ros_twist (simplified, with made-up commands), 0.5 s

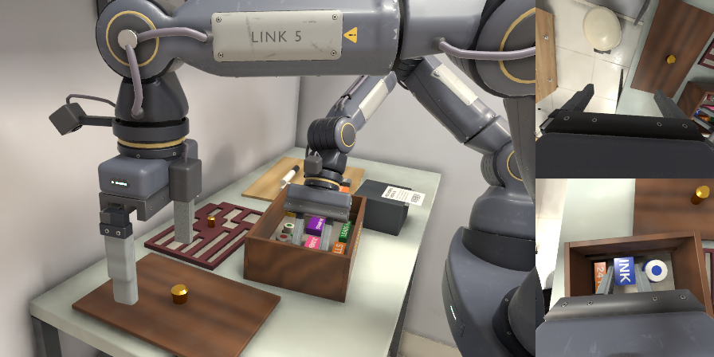R 438 103 44, 3 53 -85, 100 -5 1, 33. L 562 379 177, 0 0 -100, 0 -100 0, 110. Base. Camera 361 716 416, 23 -91 -35, -96 -26 5

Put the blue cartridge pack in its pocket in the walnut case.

right_twist: {linear: {x: 0.000, y: 0.001, z: -0.014}, angular: {x: 0.00, y: -0.01, z: 0.00}}
right_gripper: {position: 0.030}
left_twist: {linear: {x: 0.000, y: 0.000, z: 0.000}, angular: {x: 0.00, y: 0.00, z: 0.00}}
left_gripper: {position: 0.110}
cmd_vel: {linear: {x: 0.000, y: 0.000}, angular: {z: 0.000}}
